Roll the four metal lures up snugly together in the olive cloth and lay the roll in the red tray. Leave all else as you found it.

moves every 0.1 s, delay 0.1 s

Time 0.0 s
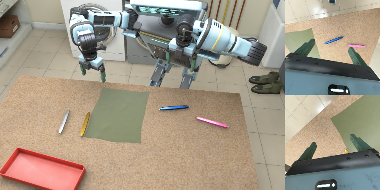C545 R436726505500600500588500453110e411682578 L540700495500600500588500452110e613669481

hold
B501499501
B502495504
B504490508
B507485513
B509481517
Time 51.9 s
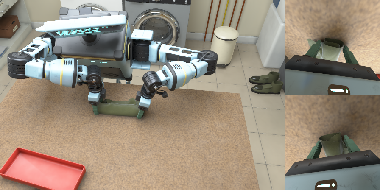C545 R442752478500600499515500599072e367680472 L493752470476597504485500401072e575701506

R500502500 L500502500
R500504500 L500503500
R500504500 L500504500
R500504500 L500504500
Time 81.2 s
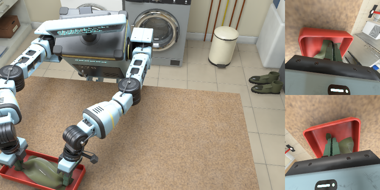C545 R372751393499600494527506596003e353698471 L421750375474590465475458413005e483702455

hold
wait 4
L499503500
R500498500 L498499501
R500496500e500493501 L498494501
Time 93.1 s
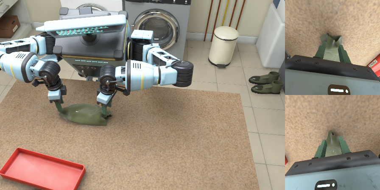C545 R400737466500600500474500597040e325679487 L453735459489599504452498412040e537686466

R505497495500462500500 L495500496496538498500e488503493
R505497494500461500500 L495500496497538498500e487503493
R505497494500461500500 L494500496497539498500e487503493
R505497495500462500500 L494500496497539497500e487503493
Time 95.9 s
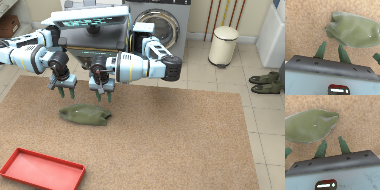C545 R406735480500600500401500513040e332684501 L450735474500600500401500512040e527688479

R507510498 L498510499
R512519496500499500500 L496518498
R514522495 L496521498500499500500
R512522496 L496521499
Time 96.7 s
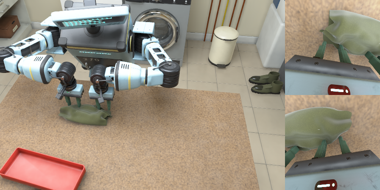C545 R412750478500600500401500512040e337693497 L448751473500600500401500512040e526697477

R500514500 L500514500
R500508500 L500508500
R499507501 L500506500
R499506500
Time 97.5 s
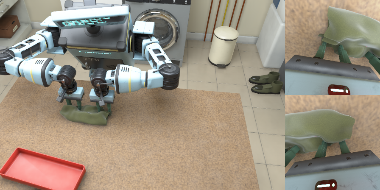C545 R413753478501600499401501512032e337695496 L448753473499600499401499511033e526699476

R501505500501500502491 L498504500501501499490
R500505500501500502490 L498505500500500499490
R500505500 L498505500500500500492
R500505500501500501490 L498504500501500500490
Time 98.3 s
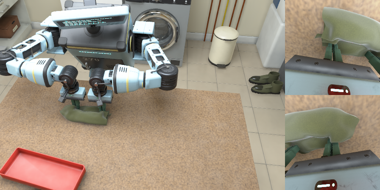C545 R415753478501600499401501512003e339695495 L446753473499600499401499512005e524699476

hold
L500505500501500499500
L500505500501500499490
hold
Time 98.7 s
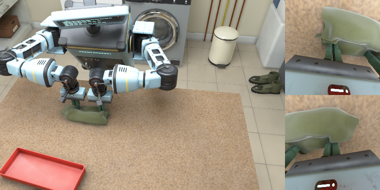C545 R415753478501600500401501512003e339695495 L445753473499600500401499512002e524699476

L502505500
hold
R499504499 L503504500
R499499499 L503499500
R499493499 L503493500
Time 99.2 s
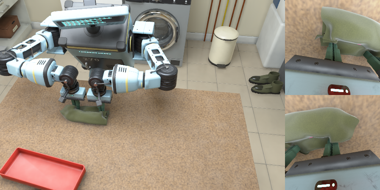C545 R415753477501600500401501512003e339695495 L445753473499600500401499512002e524699476

R499487498 L503487499
R498483497 L502482497
R497479496 L502479495
R496478495 L502478494
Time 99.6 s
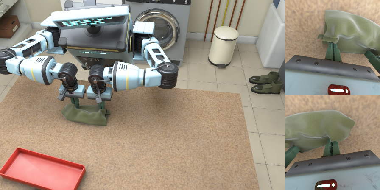C545 R415746476501600500401501512003e339692496 L446746472499600500401499512002e524696476

R496479494 L503479494
R496482496 L503482495
R496489498 L503490496
L503496498
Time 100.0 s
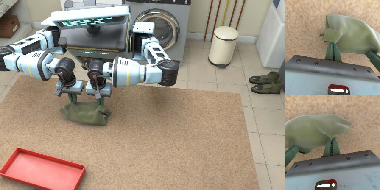C545 R414739474501600500401501512003e339689496 L446739470499600500401499512002e524693476

hold
hold
hold
R497495494502500501500e504493500 L501494493501500498500
R497489487503500501500e506493499 L500488486503500498500e494493499
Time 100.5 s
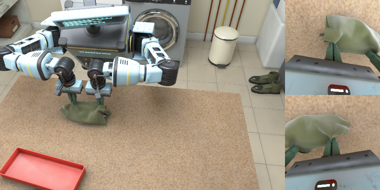C545 R414738473501600501401501512003e339688496 L445738469499600501401499512002e523692476

R497487481504500501500e508494498 L499487480504499499500e492493498
R497488478505500501500e510498496 L498489477504499499500e491494499
R496492476505500500500e511501495 L498492475504500499500
R496496475504500500500e511502495 L498495474504500498500
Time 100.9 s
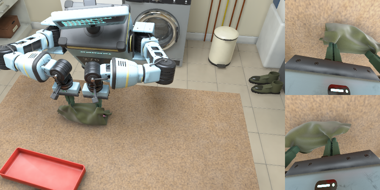C545 R413733464502600507401501512003e343687495 L444734460500600507401499512002e519690476

R496498474504500500500 L498497474504500498500
R496498475504500500500 L498498474504500499500
R496499477504500500500 L498499476503500499500
R496499480503500501500 L499499480503500499500
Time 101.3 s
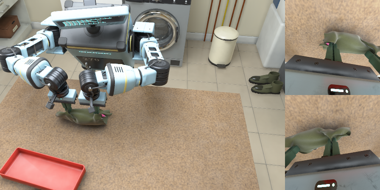C545 R412732454502599514401501512003e349688492 L443733450501599513401500512002e512691474

R497499488 L500499488
hold
hold
hold
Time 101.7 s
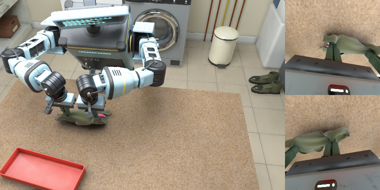C545 R412732451502599515401500512003e351689492 L442732447502599515401500512002e510691474

R499500499500500500500
hold
hold
hold
R498504492499500501500 L500504491499500500500
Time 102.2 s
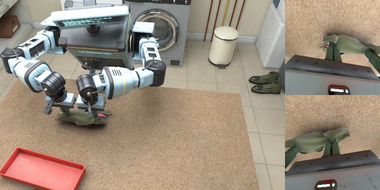C545 R412732451502599515401500512003e351689492 L442733447502599515401500512002e510691474

R497508483498500501500 L499508482498500500500
R496511476498500501500 L498511476498500500500
R495511475498500501500e512503496 L498512475498499500500
R496513476e514503497 L498513476498499500500
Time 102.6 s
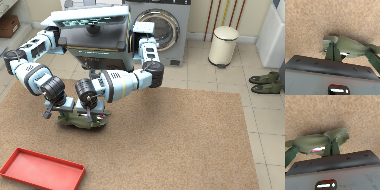C545 R411736443502599513401500512003e356691490 L441736439501599513401500512002e505693473

R496513478 L498514479
R497514482 L499514482
R497515486500500500500 L499515485500500499500
R497514488 L500514487501500499500
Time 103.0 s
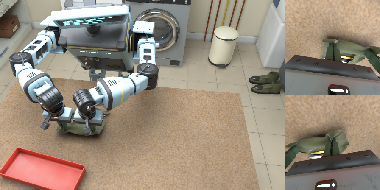C545 R410742435501599512401500511003e362694488 L440742431501599512401500512002e500696472

R497514488501500500500 L500514489502500500500
R497514489 L500514489
R497513490501501501500 L500513490501500499500
R497507493 L501507493
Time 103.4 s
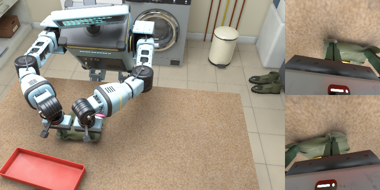C545 R410748431502599514401501511003e367698487 L440748427501599515401499512002e495700472

hold
hold
L501500499
R498501499500500500500
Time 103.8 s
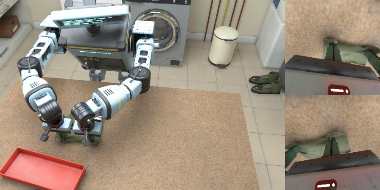C545 R410749430502599515401500512003e368698487 L440749426502599515401500512002e494700472

L501501499
R497504500 L502504500
R497507501500500501522 L503507500500500500523
hold
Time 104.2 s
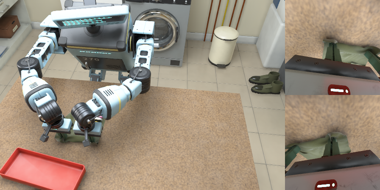C545 R409750430502599515401500512004e367699487 L440751426502599515401500512005e494701472

L502502499
R500500500
hold
hold
R500499500499500500500 L500498500
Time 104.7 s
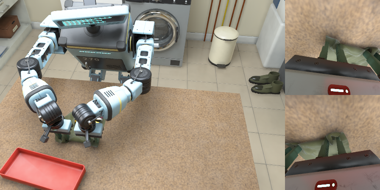C545 R409751430501599515401500512025e367699487 L440751426502599515401500512025e495701472

R499491500498500500500 L501490500498500500500
R498481501497500500515 L502481501497500500515e507487500
R497476504497500500500e487484503 L503477504496500500500e512483502
R497475510496500500500 L504476509496500501500
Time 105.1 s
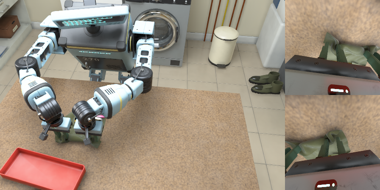C545 R408746431501599512401500512037e363695488 L441746426502599512401500512032e498697472

R496477520496500501500 L505476519496500501500
R495480530496500501500 L507479529496500500500
R495481535496500500500 L507481534495500500500
R495482536496500500500e467487514 L508483534495500501500
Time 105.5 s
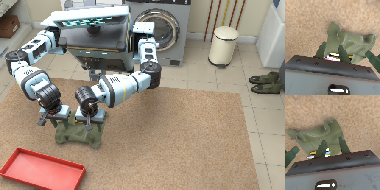C545 R406736440500600505401500512040e349689492 L443736435501600505401500512040e510692474

R496485531496500500500e475487512 L507485530497500501500e523489506
R497489525498500501500 L505488523498500500500
R498494514499500500500 L502493513
hold
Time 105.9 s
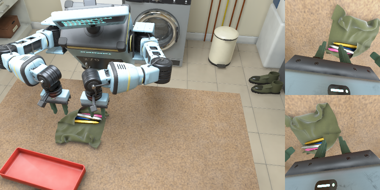C545 R405730453500600500401500512040e341685496 L446730447500600499401500512040e518688476

hold
hold
hold
hold
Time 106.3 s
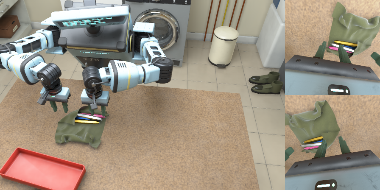C545 R405730453500600500401500512040e341686496 L446730447500600500401500512040e518688476

R501509496502500500480 L496509496501500500500
R502518491504500500500 L493518492503500500500
R502525487505500500500 L490524489505500499500
R502527487505500500500 L489526489505500499500
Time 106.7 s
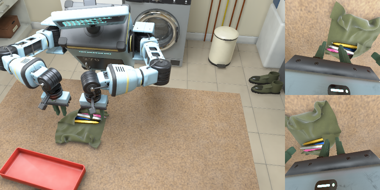C545 R405736449500600504401500512020e344690494 L443737444501600504401500512040e513692474

R502528488504500499500 L489527490504500500500
R502526490503500499500e508513495 L491525491503500500500
R502520493e506507497 L494520493e491508498
R501515496 L497516496e498504500
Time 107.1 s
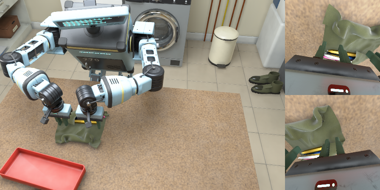C545 R406747445501600510401500512020e348695492 L439747441501600509401500512040e507698472

R500512498 L500512498
R499512498499500500500 L500513498499499500500
R498509493498500501500 L499510493498500500500
R497506487497500501500 L499506487498500501500
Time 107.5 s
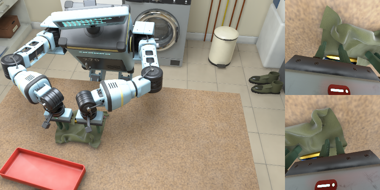C545 R406752444501600508401500512020e348698491 L439752439501600508401500512040e507700472

R497503481497500500500 L499502482497500501500
R497501478497500500500 L499501479497500500500
R497500478497500500500 L498500477497500500500
R496500478497500501500 L499500477497500501500
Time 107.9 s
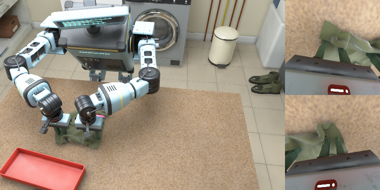C545 R404753435500600504401500512020e352699490 L439753430501600504401500512040e503701472

R496500478497500501500 L498500478497500501500
R496499478497500500500 L499500477497500500500
R495500479495500500500e509496498 L499500478496500500500
R495500481494500501500e507495499 L500500480494500501500
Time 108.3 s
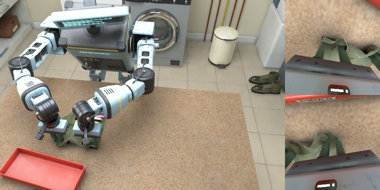C545 R403753425500600499401500512020e357699489 L438753421500600500401500512040e497701472

R496499481494500501500e506498500 L500500481493500501500
R496500481494500501500 L500500481494500500500
R496500481494500501500 L499501480494500500500
R496498482494500501500 L499498481494500501500
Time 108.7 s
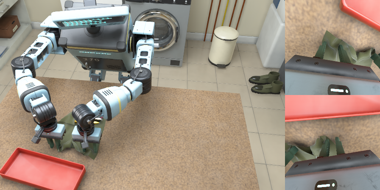C545 R401753417498600491401500512020e361698488 L438753412499600490401500512040e494701472

R496492487495500500500 L501492486494500501500
R497485493496500500520 L501485492496500501500e503489502
R499477500 L502478500
R500475508 L503474507
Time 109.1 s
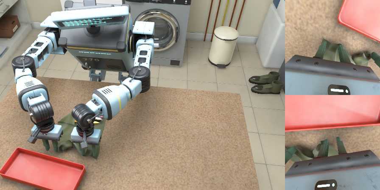C545 R400747414498599485401500512040e361696488 L438747409498599485401500512040e494697472

R502475519503500500500 L505474519503500499500
R504475529506500499500 L508475530506500499500
R506476536508500499500 L509475536508500499500
R505477537508500499500e487484506 L509477536509500499500e519487502
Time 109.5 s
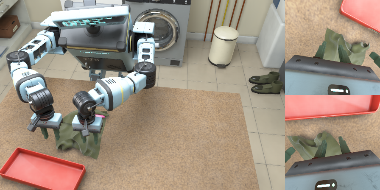C545 R401736425499600492401500512040e355690490 L441736420499600492401500512040e502692473

R504481532508500499500 L507481531507500499500e515488503
R503486524506500499500 L506486524506500499500
R502493512 L503492513
R501499504502500500500
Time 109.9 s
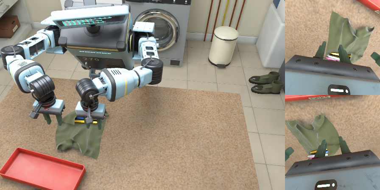C545 R403730435500600499401500512040e351686493 L444730430500600499401500512040e507688474

hold
hold
R493501507500512500470 L496502508500488500500
R485503513500525500500 L491505516500475500500
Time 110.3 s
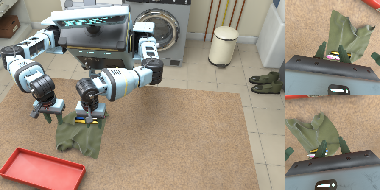C545 R402730436500600500402500518034e350686493 L443730431500600500400500505040e507688474

R478504518500533500500 L488507522500467500500e502499500
R476504520500536500500 L487507524500463500500e502496501
R476504522500538500500 L487508525500461500500
R476503522500539500500e471497516 L486507525501461500500
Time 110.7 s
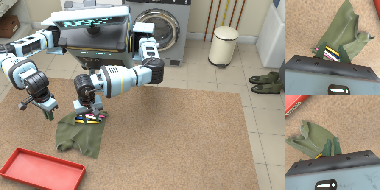C545 R392732445500600499424500565009e336686498 L438734441500600499411499454040e508688474

R476505521501539500500e472496518 L486508526501461500500
R476505521501539500500 L486508525500461500500
R476505521501539500500 L486508525500460500500
R477503521500538500500 L486509524501462500500
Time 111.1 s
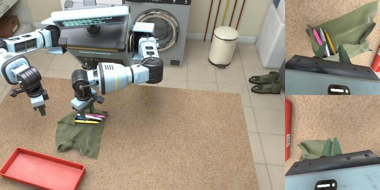C545 R381734454500600500473500596009e324686506 L432737452500600499452499413040e507687474

R479503519500533500500e479498519 L488513520501472500500e494499499
R483503515501527500500 L491517513500484500500
R491502508501516500500 L495517506500493500500
R497501502 L497517502
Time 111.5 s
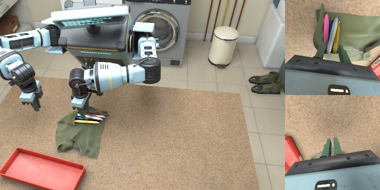C545 R374735460500600500512500599009e317685513 L428743458500600500478500402040e505689474

L499514501
L500512501
L500507500
L500502499500500500468
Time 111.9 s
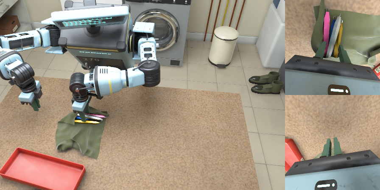C545 R374735460500600500512500599009e317685513 L427749459500600500478500402040e504691473

hold
hold
L500500500
hold
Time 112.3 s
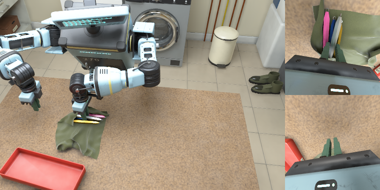C545 R374735460500600500512500599009e317685513 L427748458500600500478500402019e504691473

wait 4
L503496499
L507492499
L512489497
R502500500 L516488496500499500500
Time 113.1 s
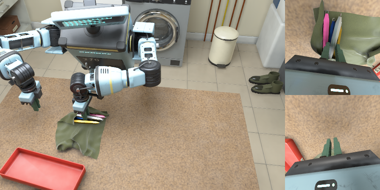C545 R374735460500600500512500599009e317685513 L429746458500600500478500402019e507690474

R510500500 L523487494
R522501499 L530487493500498499500e526491506
R535502498 L535490491500498500500e529493507
R544503497 L538493490500498500500e532498508
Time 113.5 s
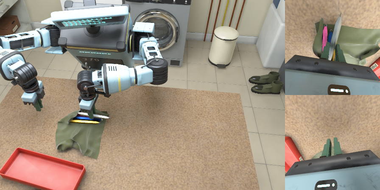C545 R380735460500600500512500599009e322685508 L440741455500600500481500402019e518688476

R548503496 L544497488501498500500e536502510
R548503497 L550499487501497500500e540504513
R548503497 L553501486500497500500e540506515
R548504497 L553502486500498499500e538505517
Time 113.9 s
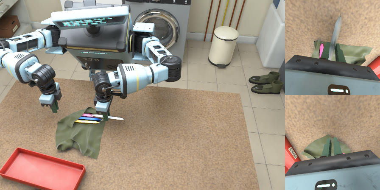C545 R401736459500600500512500599009e337684499 L460740450499600500484500401019e534690481

R548504497 L554501486500498499500e535505518
R545503497 L551502487500497500500e533505519
R537502498 L539509490
R526501498 L525516493
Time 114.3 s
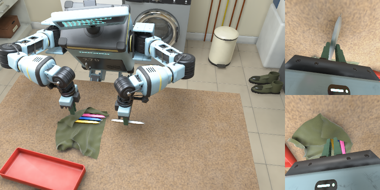C545 R421738457500600501512499599009e353683492 L482742444499600500488500401019e548692488

R513502499 L511521497
L503521499
L500516500
L499511500
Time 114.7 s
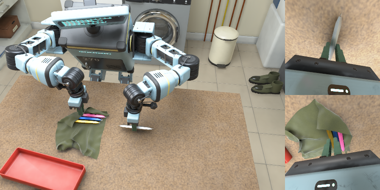C545 R426738457500600501512499599009e356684492 L487751442500600501488501401019e550696489

L499505500
L500502500500499500513
hold
L500501500500500500500
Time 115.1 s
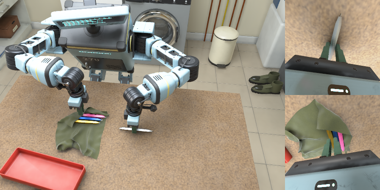C545 R426738457500600500512500599009e356684492 L487753442500600500488500401032e550697489

hold
hold
hold
R501506500500500500503
R503517501
